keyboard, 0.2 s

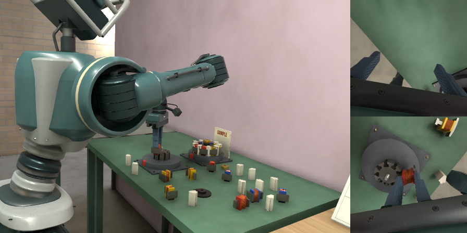R -55 282 1079, 1 100 0, -31 0 -95, 23. L -251 255 1327, 0 100 0, 97 0 -24, 110. Base. Camera 1206, 1 16 99, 100 -5 0

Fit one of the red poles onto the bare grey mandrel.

R> x23
